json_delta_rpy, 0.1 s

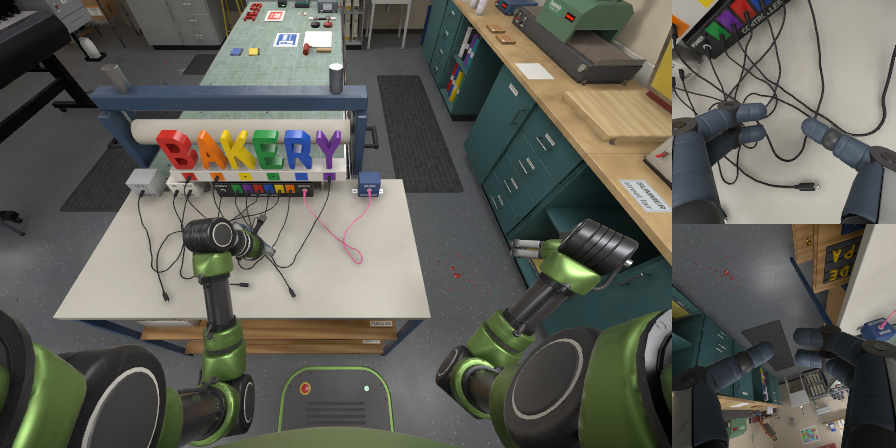R 423 -486 175, 49 11 -86, 11 98 19, 18, tips 0 -18 130, 12 17 130, -12 17 130. L 506 242 113, 64 17 -75, -34 -81 -47, 32, tips 0 25 130, 12 -24 131, -12 -24 130. Base. Head 0 55. Camera 104 -1 760, 57 0 -82, 0 -100 0

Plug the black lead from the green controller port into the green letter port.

{"left": {"position": {"x": -10.2, "y": -9.6, "z": -3.9}, "rotation": {"roll": -3.1, "pitch": 4.2, "yaw": 5.0}}}
